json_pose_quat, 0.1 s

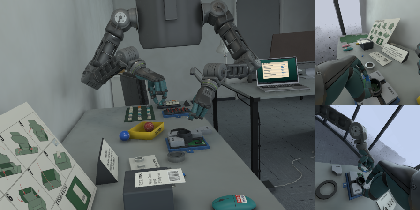R 487 -110 165, 11 12 -99, 65 74 16, 8, tips 15 30 124, 16 63 125, 6 44 74, -10 40 66. L 569 -9 95, -7 -50 -86, -99 16 -1, 7, tips 18 -31 107, 18 -61 109, 6 -45 64, -10 -42 58. Base. Camera 1637 -175 391, -98 5 -21, 6 99 -8
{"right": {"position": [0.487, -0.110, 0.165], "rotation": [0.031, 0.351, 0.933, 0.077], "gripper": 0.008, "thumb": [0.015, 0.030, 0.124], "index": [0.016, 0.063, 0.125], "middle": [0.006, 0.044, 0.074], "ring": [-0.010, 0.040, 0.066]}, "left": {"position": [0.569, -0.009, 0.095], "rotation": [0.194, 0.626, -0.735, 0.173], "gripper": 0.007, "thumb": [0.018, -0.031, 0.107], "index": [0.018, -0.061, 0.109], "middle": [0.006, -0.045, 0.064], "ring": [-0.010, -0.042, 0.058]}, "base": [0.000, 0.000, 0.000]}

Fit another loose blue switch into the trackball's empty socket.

{"right": {"position": [0.482, -0.076, 0.178], "rotation": [0.024, 0.201, 0.973, 0.115], "gripper": 0.009, "index": [0.015, 0.063, 0.125], "middle": [0.006, 0.043, 0.074], "ring": [-0.010, 0.041, 0.066]}, "left": {"position": [0.524, -0.016, 0.114], "rotation": [0.293, 0.625, -0.665, 0.286], "gripper": 0.000, "thumb": [0.017, -0.034, 0.105], "index": [0.019, -0.056, 0.106], "ring": [-0.010, -0.041, 0.058]}}
